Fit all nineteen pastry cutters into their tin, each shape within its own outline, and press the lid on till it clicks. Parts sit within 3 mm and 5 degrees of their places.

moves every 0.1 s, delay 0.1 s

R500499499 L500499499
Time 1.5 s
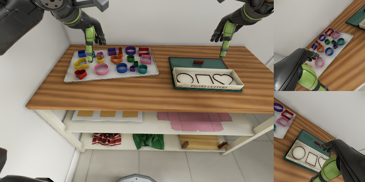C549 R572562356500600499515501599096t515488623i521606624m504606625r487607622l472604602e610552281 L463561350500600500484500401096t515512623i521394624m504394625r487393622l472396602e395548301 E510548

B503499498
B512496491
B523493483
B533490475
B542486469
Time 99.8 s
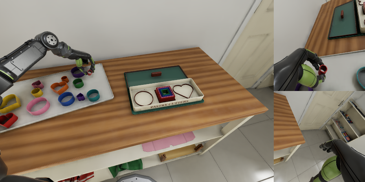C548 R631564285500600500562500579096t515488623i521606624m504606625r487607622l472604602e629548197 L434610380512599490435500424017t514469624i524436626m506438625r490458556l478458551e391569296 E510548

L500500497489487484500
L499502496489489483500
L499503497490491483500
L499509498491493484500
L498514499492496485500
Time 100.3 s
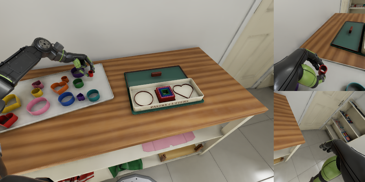C548 R631564285500600500562500579096t515488623i521606624m504606625r487607622l472604602e629548197 L435611378545586476453500412017t514469624i524436626m506438625r490458556l478458551e391573295 E510548

L499519499494498487500
L499521500495500491500
L499517500497500494500
L500511500498500496500t503488496m500503499r500499500
L499505499
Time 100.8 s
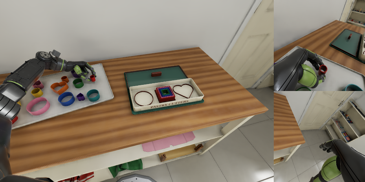C548 R631564285500600500562500579096t515488623i521606624m504606625r487607622l472604602e629548197 L436620378563571469456500410017t514469624i524436626m506438625r490458556l478458551e396580297 E510548

hold
hold
L500500499
L500502500
L499503500
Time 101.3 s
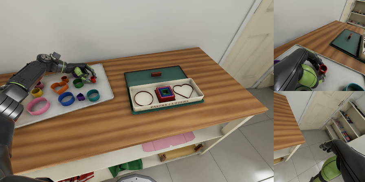C548 R631564285500600500562500579096t515488623i521606624m504606625r487607622l472604602e629548197 L436621378564570468456500410017t515469624i524436626m506438625r490457556l478458551e397581298 E510548

L499503499t502489497i498509497
L500502499
L500502499
L500503500
L500503500
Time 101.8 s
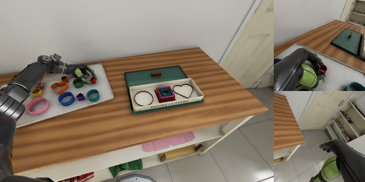C548 R631564285500600500562500579096t515488623i521606624m504606625r487607622l472604602e629548197 L435623378564570469456500410017t515469624i524436626m506438625r490457556l478458551e398582298 E510548

hold
L500500499
hold
L499499499
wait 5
Lt501492498i499506498m500502499
Lt500498500i500502500m500501500
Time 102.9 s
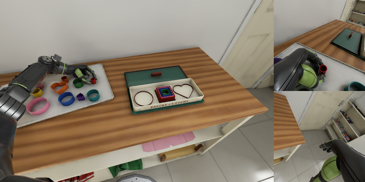C548 R631564285500600500562500579096t515488623i521606624m504606625r487607622l472604602e629548197 L435624378564570468456500410017t515469624i524436625m506438625r490457556l478458551e398582298 E510548

Lt500501500i500499500m500499500
Lt500503500i500497500m500496500
Lt500505500i500494500m500493500
Lt501508500i500493500m500491501r500500503l500500503
Lt501506500i500495500r500501504l501502505
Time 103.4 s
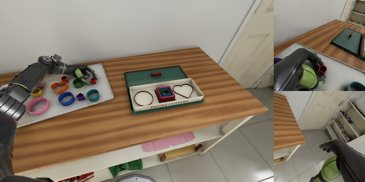C548 R631564285500600500562500579096t515488623i521606624m504606625r487607622l472604602e629548197 L435624378564570468456500410027t514474624i524431626m506433625r490457556l478458551e398582298 E510548

Lr500504505l501503506
Lm500497500r500502505l500501503
Lm501497500r500500504l500500502
L499499500r500499503l500500502
L497496501i500501500m500500501r500500502
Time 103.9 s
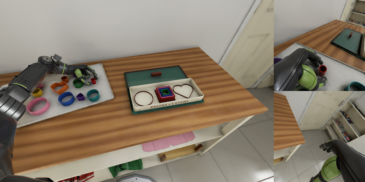C548 R631564285500600500562500579096t515488623i521606624m504606625r487607622l472604602e629548197 L435624378564570468456500410036t515478624i524427626m506427625r490459564l478460557e398582298 E510548

L494492503m500501500
L490488505m500502500r500501501l500500501
L489486505
L493488503501500502500l501501501
L498489500502500504500
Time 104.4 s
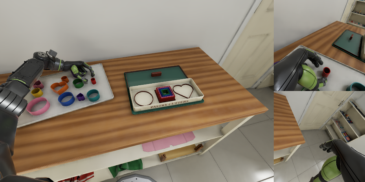C548 R631564285500600500562500579096t515488623i521606624m504606625r487607622l472604602e629548197 L431619380564570469456500410035t515478624i524428626m507428625r490460566l478460559e400579300 E510548

L500485499504500507500
L501483499506500511500
L502483498507500513500
L503486497508500514500
L505492497508500515500
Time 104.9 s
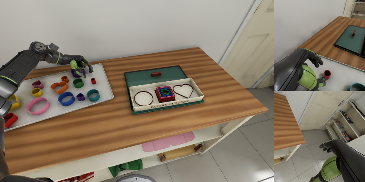C548 R631564285500600500562500579096t515488623i521606624m504606625r487607622l472604602e629548197 L431612380549584476456500410035t515478624i524428626m507428625r490460566l479461560e393575296 E510548

L506496497508500515500
L507498496507500515500
L509498495508500516500
L510498495508500516500
L509498495507501514500e496491498
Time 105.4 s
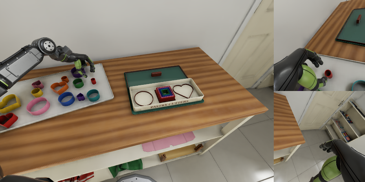C548 R631564285500600500562500579096t515488623i521606624m504606625r487607622l472604602e629548197 L434611378522597489456500410035t515478624i524428626m507428625r490460566l479461560e387571292 E510548

L508498496507501513500
L507499497506500511500
L505499497504500508500
L503499498502500505500
L501499499501500502500
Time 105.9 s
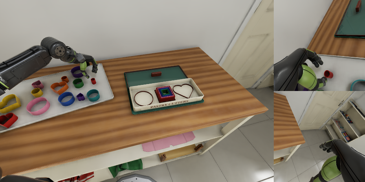C548 R631564285500600500562500579096t515488623i521606624m504606625r487607622l472604602e629548197 L437611377501600499456500410035t515478624i524428626m507428625r490460566l479461560e386568291 E510548

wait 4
L500500500
hold
hold
L500500499i500502500m500501500
L499501499500499500500t500498500m500502500
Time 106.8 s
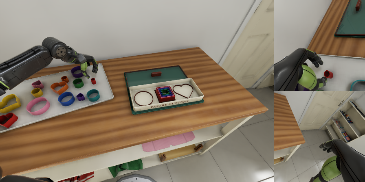C548 R631564285500600500562500579096t515488623i521606624m504606625r487607622l472604602e629548197 L437611377500600500456500410035t515478624i524428626m507428625r490460566l479461560e386568291 E510548

L498502499500498500500t500493499i499504499m500504499r500499498l500499498
L498503499500498500500t500499500i500501500m500501500r500499500l500499500
L498503500500498500500i500499500r500500501
Ll500501501
Lt500501501
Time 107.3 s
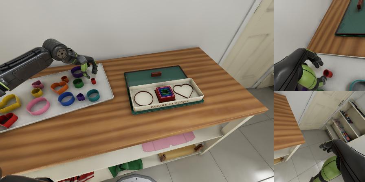C548 R631564285500600500562500579096t515488623i521606624m504606625r487607622l472604602e629548197 L437613377500600500459500409030t515476624i524431625m507430625r490460566l479460559e386568291 E510548

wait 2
L499502499
L499506499
L499511499
L499514500
L500515500
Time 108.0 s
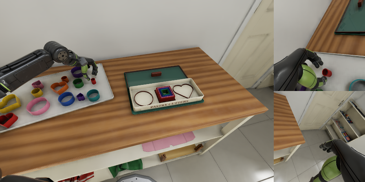C548 R631564285500600500562500579096t515488623i521606624m504606625r487607622l472604602e629548197 L436616377500600500459500409032t515477625i524430625m507430625r490460566l479461560e386569291 E510548

L500514499
L500510499
L499505500t500493500i500506500m500506500
L500502500i500511500m500510500
Lt500494500i500505500m500505500
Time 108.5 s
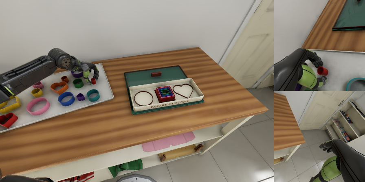C548 R631564285500600500562500579096t515488623i521606624m504606625r487607622l472604602e629548197 L436622377500600500459500409029t515475625i524431625m507431625r490460566l479461560e386571291 E510548

L500499499t500494500i500505500m500505500
Lt500495498i499502499m500501499r500500499
Lt501491497i499505498m499504498r500500497l500499498
L499498500t501487495i499507497m499505497l501500497
L499493500t501487496r500500497l501500497
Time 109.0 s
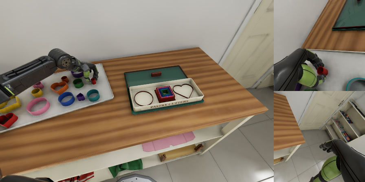C548 R631564285500600500562500579096t515488623i521606624m504606625r487607622l472604602e629548197 L437622377500600500459500409018t515470624i524437625m506438625r490460565l479461559e386571291 E510548

L499485500m500505498r500500497l501499497
L500474499r500500497l501500497
L500466499r500500497l500500498
L503467499i498507498r500500497l500500498
L507475497
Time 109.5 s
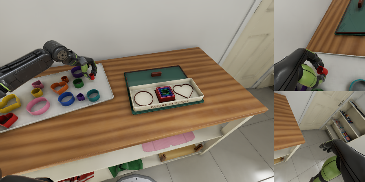C548 R631564285500600500562500579096t515488623i521606624m504606625r487607622l472604602e629548197 L436612377500600500459500409016t515469624i524437625m506438625r491460560l479461554e386568291 E510548

L518485492r499499498l500499498e502494504
L531494487e504498505
L543499482e509501510
L552500478r500499499l500499499
L556499476500500499500
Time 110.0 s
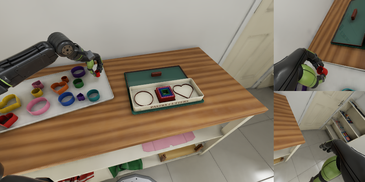C548 R631564285500600500562500579096t515488623i521606624m504606625r487607622l472604602e629548197 L450605372500600500459500409017t515469624i523437625m506438625r490460558l479460552e388566294 E510548

L557498476
L556499476r500499499l500499499
L556499477
L556500476e536505523
L555499476e539502522
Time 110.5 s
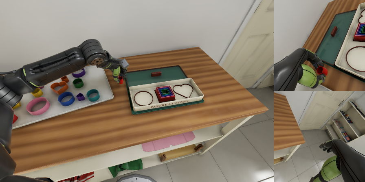C548 R631564285500600500562500579096t515488623i521606624m504606625r487607622l472604602e629548197 L485605358500600500459500409017t515469624i523437625m506438625r490458556l478458551e406571308 E510548

L548499479
L539500483
L526503488
L514506493
L505509497
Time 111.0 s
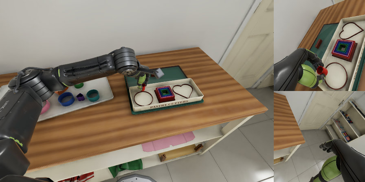C548 R631564285500600500562500579096t515488623i521606624m504606625r487607622l472604602e629548197 L505606349500600500459500409017t515469624i523437625m506438625r490458556l478458551e420573314 E510548

L501511498
L499509499
L499506500
hold
L499500499
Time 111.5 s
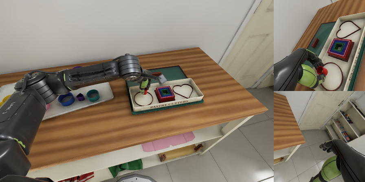C548 R631564285500600500561500579096t515488623i521606624m504606625r487607622l472604602e629548197 L507611349500600500459500409017t515469624i523437625m506438625r490458556l478458551e421575314 E510548

hold
hold
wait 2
L498500499500500499500
L497502499500500498500
L496504498500500498500
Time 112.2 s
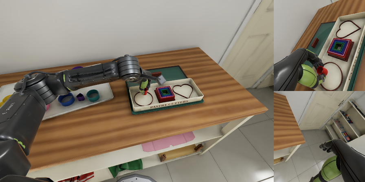C548 R631564285500600500562500579096t515488623i521606624m504606625r487607622l472604602e629548197 L507612349501600500459500409017t515469624i523437625m506438625r490458556l478458551e421576314 E510548

L497504498
L498504499
L499504500
L499504500
L499504499
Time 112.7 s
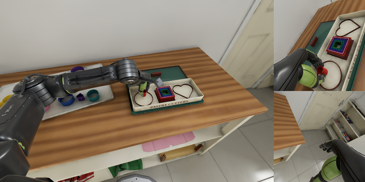C548 R631564285500600500562500579096t515488623i521606624m504606625r487607622l472604602e629548197 L506614348502600500459501409017t515469624i523437625m506438625r490458556l478458551e419578313 E510548

L499505499
L499505499
L499504500
L499504500
L499504499
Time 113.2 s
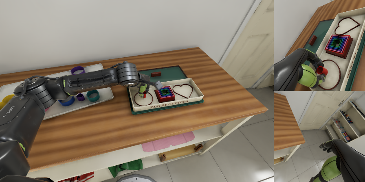C548 R631564285500600500562500579096t515488623i521606624m504606625r487607622l472604602e629548197 L506618348502600500459501409017t515469624i523437625m506438625r490458556l478458551e419579312 E510548

L499504499
L499504500
L499504500
L499504499
L499504499e499500500
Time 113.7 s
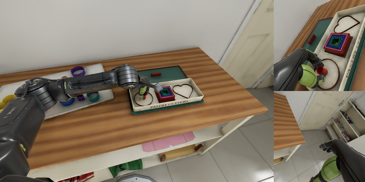C548 R631564285500600500562500579096t515488623i521606624m504606625r487607622l472604602e629548197 L506620348502600500459501409017t515469624i523437625m506438625r490458556l478458551e419580312 E510548

L499504500e498500500
Le499500500
hold
hold
Lt500490498i499507498m500504499r500499500
Lt500496499i500503499m500502499
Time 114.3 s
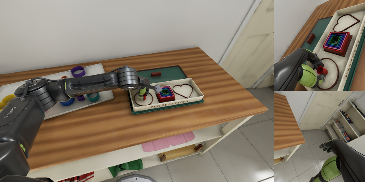C548 R631564285500600500562500579096t515488623i521606624m504606625r487607622l472604602e629548197 L506622348502600500459501409017t515469624i523437625m506438625r490458556l478458551e419580312 E510548

Lt500501500i500499500m500499500r500501500
Lt501502500i500497500m500497500r500501500
Lt501504500i500495500m500495500
Lt500503500
Lm500497500r500501502l500501501
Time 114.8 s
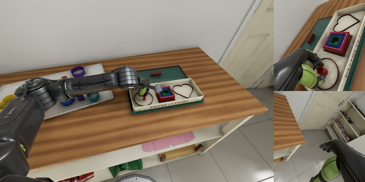C548 R631564285500600500562500579096t515488623i521606624m504606625r487607622l472604602e629548197 L506622348502600500459501409023t515472624i524434625m506435625r490458556l478458551e419580312 E510548

Lt500501500i500499500m500498500r500501504l501503503
Lt500501500i500499500l500501504
L499495499r500500506l500501503
L500489499500500502500l500501505
L500481500r500500504
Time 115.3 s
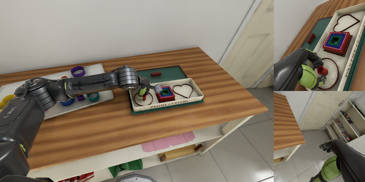C548 R631564285500600500562500579096t515488623i521606624m504606625r487607622l472604602e629548197 L506621348502600500459501409028t515475624i524431625m506432625r490460561l478460554e419580312 E510548

L499474500t500504500i500496500m500496500l501500504
L497474500t500506500i500494500m500493500r500500502
L495478501
L486487503500501500500
L475494507
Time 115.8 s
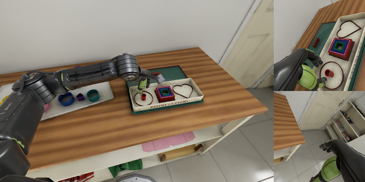C548 R631564285500600500562500579096t515488623i521606624m504606625r487607622l472604602e629548197 L505609349500600500459500409040t515480624i524426625m506425625r491460566l479461560e418574313 E510548

L461498511500502500500e466492487
L449500514
L442499516500503500500
L440500517500503500500
L439499518500503500500
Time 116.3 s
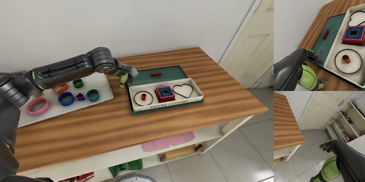C548 R631564285500600500561500579096t515488623i521606624m504606625r487607622l472604602e629548197 L483608355500600500456500410041t515481624i524425625m506425625r491460566l479461560e401571305 E510548

L440500517500503500500
L440499517
L439500518500502500500
L439500518500503500500
L440499518500503501500e485489482
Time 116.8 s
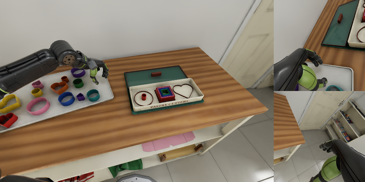C548 R631564285500600500562500579096t515488623i521606624m504606625r487607622l472604602e629548197 L450608364501600500451500413041t515481624i524425625m506425625r491460566l479461560e384567289 E510548

L440500517500503501500e489491486
L440499518
L440500517500503501500
L440500517
L446500516501503500500
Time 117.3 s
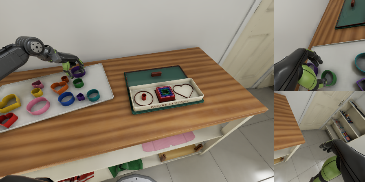C548 R631563285500600500562500579096t515488623i521606624m504606625r487607622l472604602e629548197 L417608374500600500447500415041t515481624i524425625m506425625r491460566l479461560e379564283 E510548

L455500514
L468502509500501501500
L481504505500501501500
L491506503
L498509500
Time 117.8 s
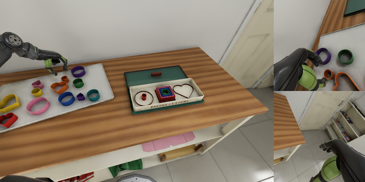C548 R631563285500600500562500579096t515488623i521606624m504606625r487607622l472604602e629548197 L395609380501600500444501417041t515481624i524425625m506425625r491460566l479461560e382565287 E510548

L500508499
L500505499
L500502500
hold
hold
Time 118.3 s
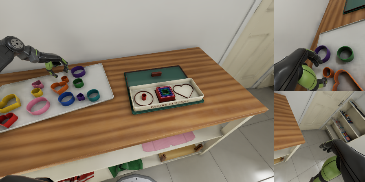C548 R631563285500600500562500579096t515488623i521606624m504606625r487607622l472604602e629548197 L395613380501600500444501417041t515481624i524425625m506425625r491460566l479461560e383566287 E510548

L501502499
L501505499
L501510499
L501514500
L501515500
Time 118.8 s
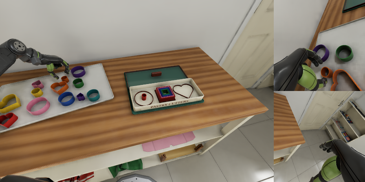C548 R631563285500600500562500579096t515488623i521606624m504606625r487607622l472604602e629548197 L395616380500600500444500417041t515481624i524425625m506425625r491460566l479461560e383567287 E510548

L500513500
L500509499
L501505499t500495500i500505500m500505500
Li500511500m500511500
Lt500495500i500507500
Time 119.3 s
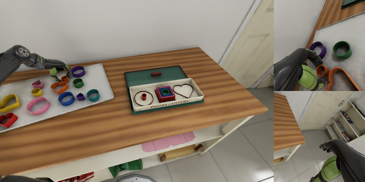C548 R631563285500600500562500579096t515488623i521606624m504606625r487607622l472604602e629548197 L395622380501600500444501417032t515477624i524430625m506430625r491460566l479461560e383570287 E510548

Lt500496500i500505500m500504500
Lt501497500i499501500m500499500
Lt501493498i499503499m500501499r500500498l500500498
Lt501489497i499505498m500504498r500500497
Ll501500497
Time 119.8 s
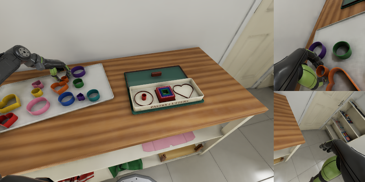C548 R631563285500600500562500579096t515488623i521606624m504606625r487607622l472604602e629548197 L395622380501600500444501417028t515475624i524433625m506433625r491460565l479461559e383570287 E510548

L500498500t501490498i499507499m500505499r499500497
L500493500t501490498r499500497l501500498
L500485500r500500497l500500498
L500474499i499507498r500500497l500500498e497488500
L500466499
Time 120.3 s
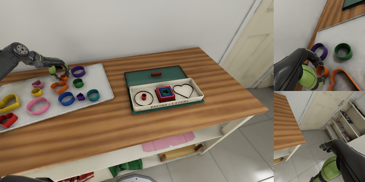C548 R631563285500600500562500579096t515488623i521606624m504606625r487607622l472604602e629548197 L395618380501600500444500417027t515475624i524433626m506434625r490460560l479460555e383569287 E510548

L503468499r500499497l500499498
L508475498
L519485494
L532494490r500499499l500499498
L544499486
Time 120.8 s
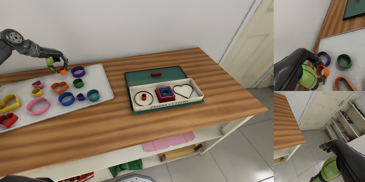C548 R631564285500600500562500579096t515488623i521606624m504606625r487607622l472604602e629548197 L402605378500600500444500417027t515475624i524433625m506434625r490459557l479459553e381564286 E510548

L553500484
L558500483t501488497r499499499
L559499482e502500503
L559499482e505499508
L558499482i499507498m500505498
